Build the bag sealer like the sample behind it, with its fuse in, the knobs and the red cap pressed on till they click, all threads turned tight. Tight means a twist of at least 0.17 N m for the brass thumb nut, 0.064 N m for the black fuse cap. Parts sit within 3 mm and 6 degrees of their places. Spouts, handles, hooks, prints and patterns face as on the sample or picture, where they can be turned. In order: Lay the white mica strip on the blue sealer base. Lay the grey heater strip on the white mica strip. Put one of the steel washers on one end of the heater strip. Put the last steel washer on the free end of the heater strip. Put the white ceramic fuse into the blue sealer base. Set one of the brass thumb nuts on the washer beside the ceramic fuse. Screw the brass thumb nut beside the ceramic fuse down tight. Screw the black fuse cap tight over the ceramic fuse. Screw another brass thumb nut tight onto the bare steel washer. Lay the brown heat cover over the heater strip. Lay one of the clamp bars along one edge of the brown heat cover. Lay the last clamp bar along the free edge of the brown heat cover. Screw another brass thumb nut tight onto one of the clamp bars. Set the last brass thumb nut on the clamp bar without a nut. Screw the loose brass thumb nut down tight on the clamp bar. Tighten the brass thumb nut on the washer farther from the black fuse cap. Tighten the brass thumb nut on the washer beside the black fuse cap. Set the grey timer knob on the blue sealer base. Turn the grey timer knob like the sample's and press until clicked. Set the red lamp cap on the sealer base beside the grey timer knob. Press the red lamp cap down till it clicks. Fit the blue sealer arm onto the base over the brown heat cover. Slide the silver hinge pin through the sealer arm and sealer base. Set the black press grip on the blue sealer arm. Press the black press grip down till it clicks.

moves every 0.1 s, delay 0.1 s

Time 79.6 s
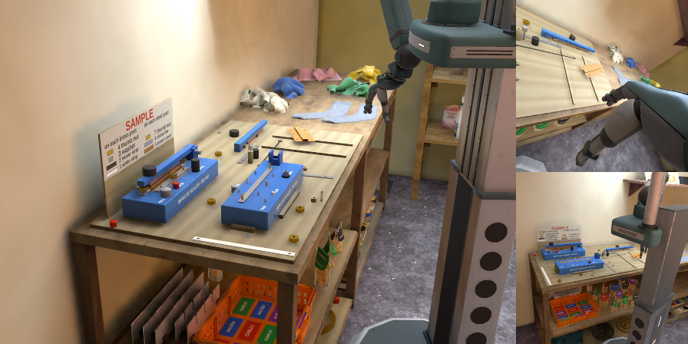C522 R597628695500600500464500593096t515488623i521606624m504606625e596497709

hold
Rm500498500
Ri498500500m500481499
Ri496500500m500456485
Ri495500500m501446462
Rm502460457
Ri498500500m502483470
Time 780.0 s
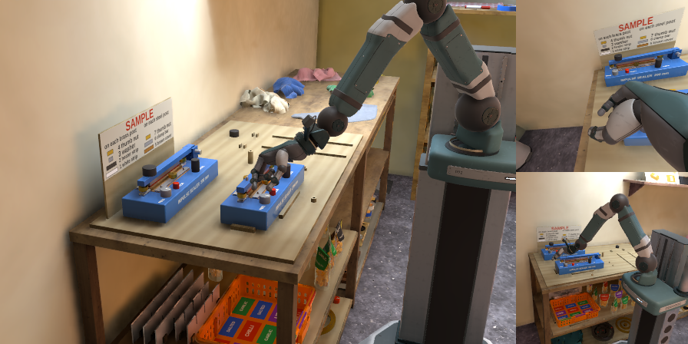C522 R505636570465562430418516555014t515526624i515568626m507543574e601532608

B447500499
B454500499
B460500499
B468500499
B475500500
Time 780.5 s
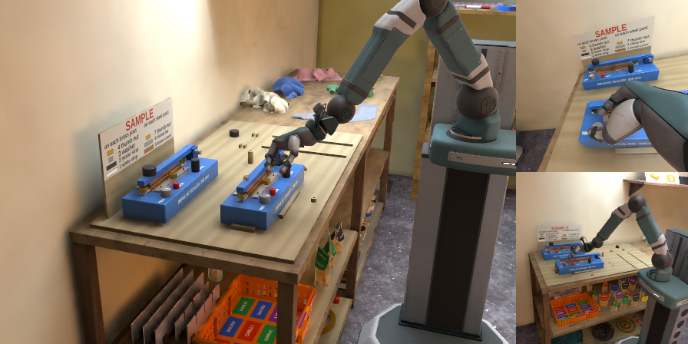C522 R514636596465562430418516556014t515526624i515568626m507543574e610532634

B483500500
B491500500
B498500497
B501500490
B501500480
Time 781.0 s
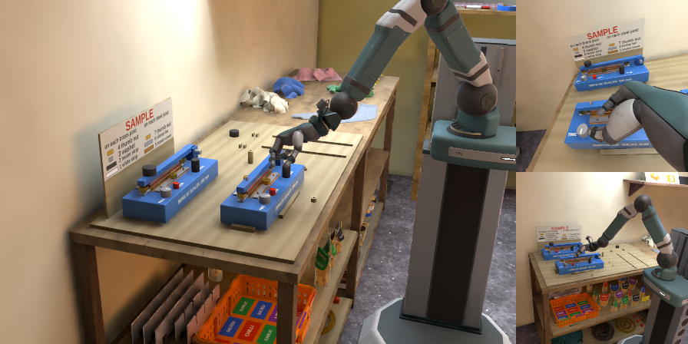C522 R516636604464562430419516556014t515526624i515568626m507543574e612532641

R500499501 B500500469
B499500459
R500500501 B500500450
B500500442
B500500435
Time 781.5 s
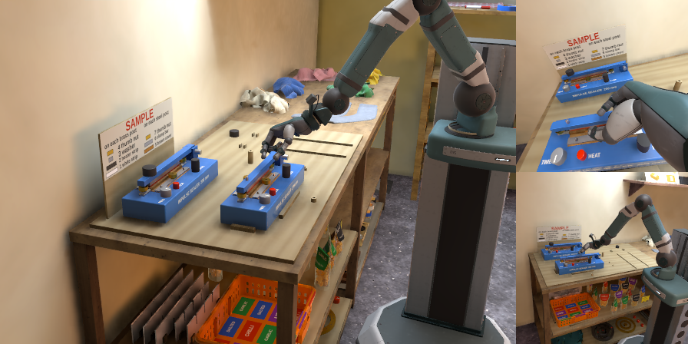C522 R509636623456562435426516565014t515526624i515568626m507543574e610532648

B500500429
R500500501 B500500424
B500500420
B500500418
B500500418
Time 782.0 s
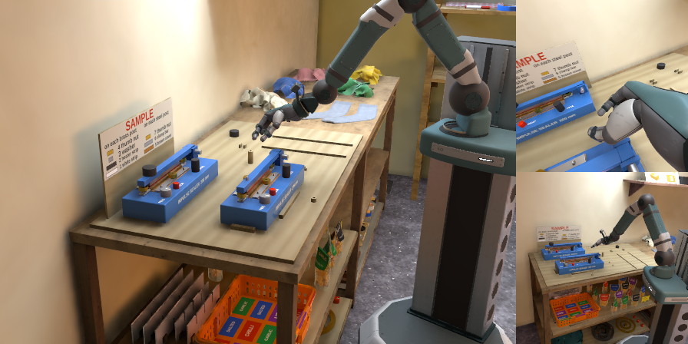C522 R502636666441563449446516583014t515526624i515568626m507543574e606532663

B500500417
B500500419
B500500422
B500500428
B500500434
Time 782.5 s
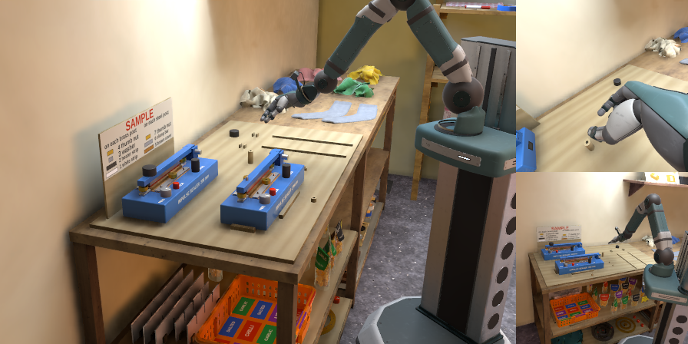C522 R509636714428562469473516595014t515526624i515568626m507543574e607532680

B500500439
B500500447
R500500500 B500500456
B500500466
B500500475
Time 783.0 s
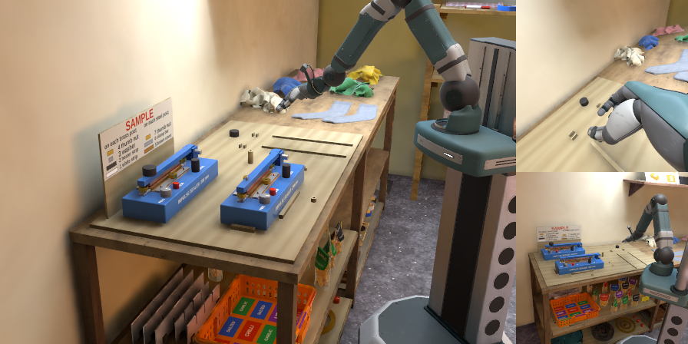C522 R522636745423562485493516598014t515526624i515568626m507543574e610532692

R500499500 B500500486
R499499499
hold
hold
hold
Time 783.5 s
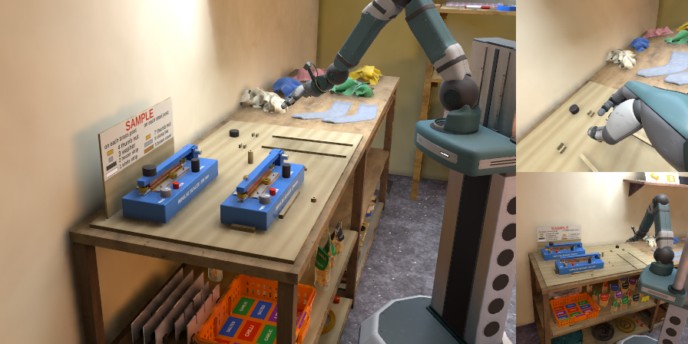C522 R525636752423562488498516599014t515526624i515568626m507543574e612532695

hold
B507500500
B519500499
B528500499
B525500499
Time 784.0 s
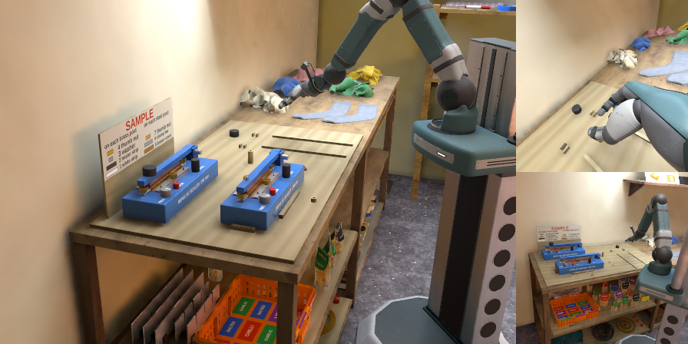C522 R521636751423562488498516599014t515526624i515568626m507543574e608532694

hold
hold
hold
hold
hold
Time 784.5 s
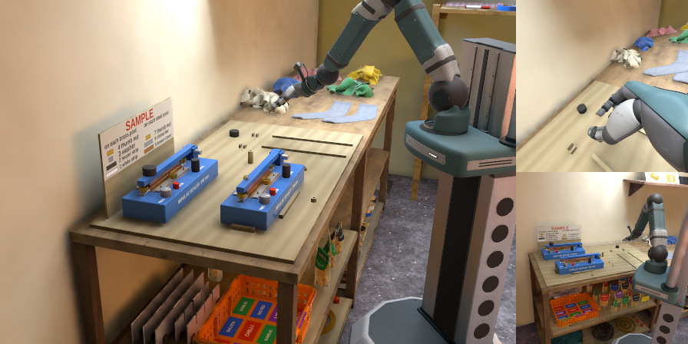C522 R516636749423562489498516599014t515526624i515568626m507543574e603532692

hold
R500500501501499499500
R492504505503496495500t500489500i500511500
R485508510506492491500
R481510513508490489500
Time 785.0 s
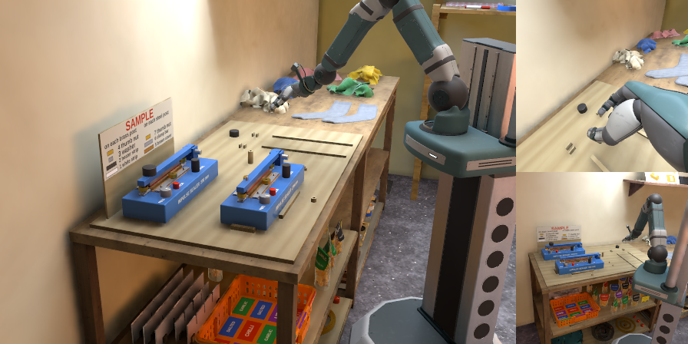C522 R514637751426566487495513599023t515521625i515574626m507543574e602533693

R481510514508489489500
R482509514508489489500
R482509514508488489500
R482510514508488489500
R481510513508488489500
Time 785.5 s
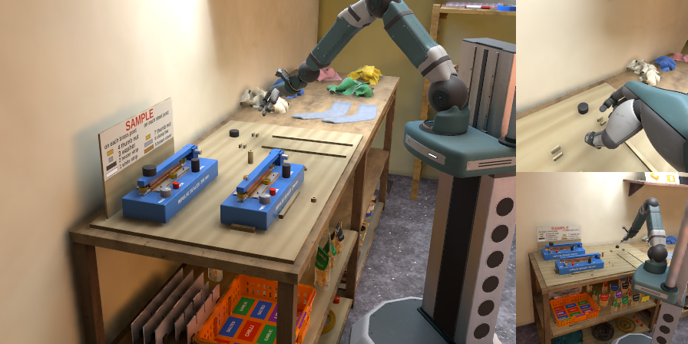C522 R505643758445582485476502597031t515515624i515579626m507543574e595540698

R481509513507488489500
R482509513507488489500
R482510513507488490500
R481510513508487490500
R481510512507487490500
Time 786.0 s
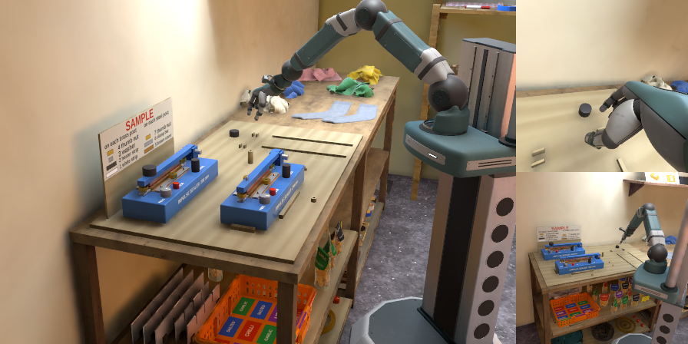C522 R496649765466593486454496589031t515515624i515579626m507543574e587550703

R482510512507487491500
R482510513507487491500
R481510513507487491500
R481510512506487491500
R482511512506487491500
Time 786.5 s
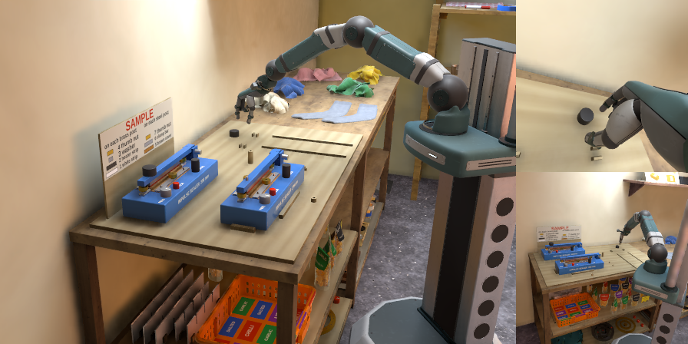C522 R487655772486599493433496575031t515515624i515579626m507543574e580564708

R482511512506486491500
R483510511506487492500
R490505507504492495500
R497501503
R500499500
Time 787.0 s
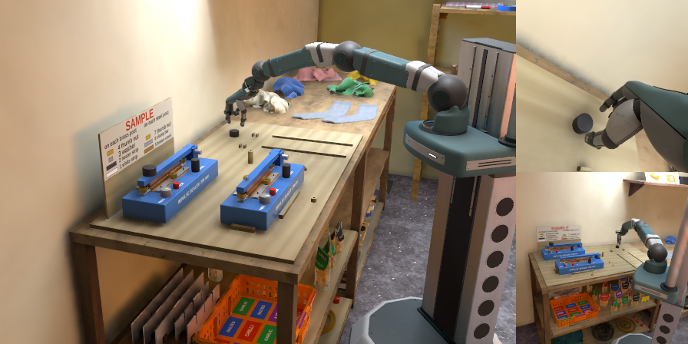C522 R480659777501600500420501560031t515515624i515579626m507543574e574584712

hold
R499501499
R497507496500500500500
R495513493500499500500
R496517494
